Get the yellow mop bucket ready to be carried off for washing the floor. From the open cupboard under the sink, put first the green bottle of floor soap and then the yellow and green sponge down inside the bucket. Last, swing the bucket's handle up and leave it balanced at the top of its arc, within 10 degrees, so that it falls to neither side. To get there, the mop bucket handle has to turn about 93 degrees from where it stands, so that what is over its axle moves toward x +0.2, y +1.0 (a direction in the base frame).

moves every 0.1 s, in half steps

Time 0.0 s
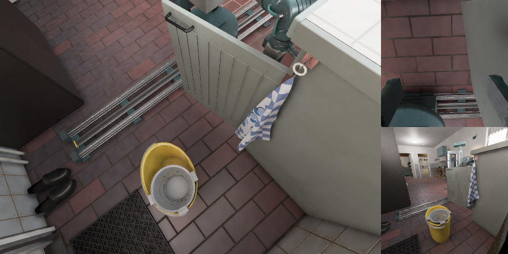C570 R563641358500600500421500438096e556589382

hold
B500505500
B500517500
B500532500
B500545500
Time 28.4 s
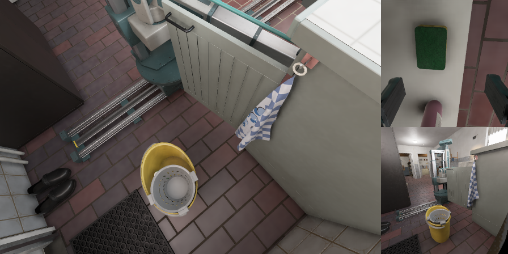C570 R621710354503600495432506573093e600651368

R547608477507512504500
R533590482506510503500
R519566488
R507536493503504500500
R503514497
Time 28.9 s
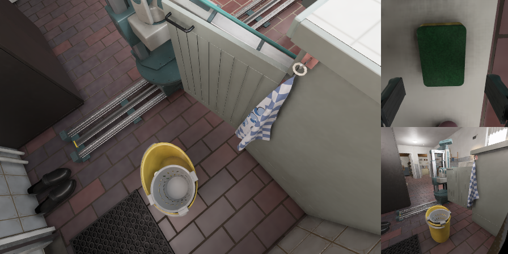C570 R630731350500600500438500578093e609668362

R501502499500500500500
hold
R500500500
R500502500
R497514497
R496530496500500500497
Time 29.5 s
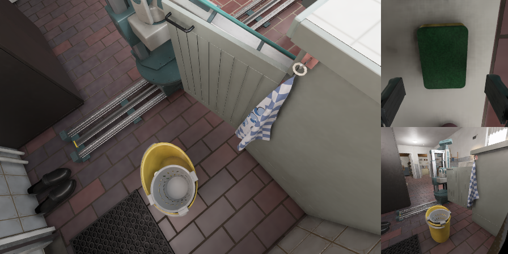C570 R630732350500600500438500579093e609669362

R493544493
R490552493
R490550493500500500497
R493542493
R496528496
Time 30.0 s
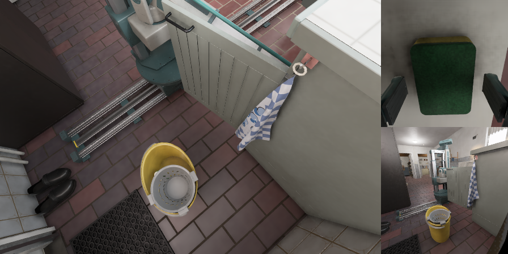C570 R628743348500600500438500579089e608678360

hold
hold
R500500500500500500460
R500500500500500500460
R500500500500500500460
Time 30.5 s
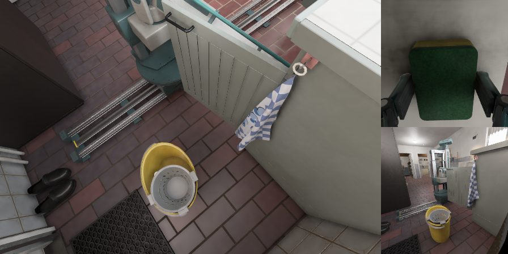C570 R628744348500600500438500579066e607679360

R500498500500500500469
hold
hold
hold
hold
R500486500
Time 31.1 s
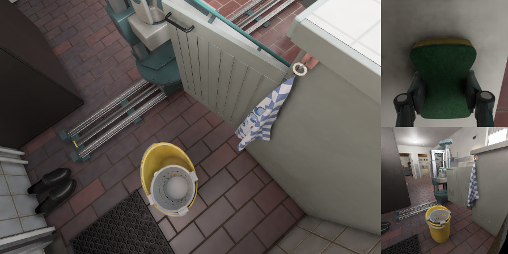C570 R628743348500600500438500579044e607679360

R499462501
R491428508499502499500
R483402517497504497500
R473386526496504493500
R464380535496504493500
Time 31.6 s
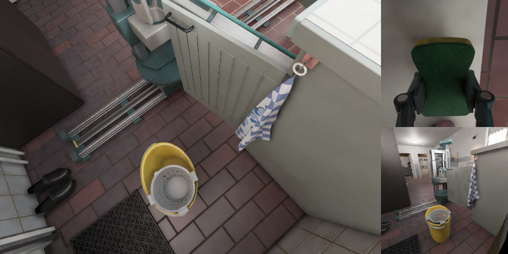C570 R625728350502600498440502580044e603664363

R456380538494504491500
R449380539494506491500
R443382536494506491500
R440382533494506491500
R436384529496506493500
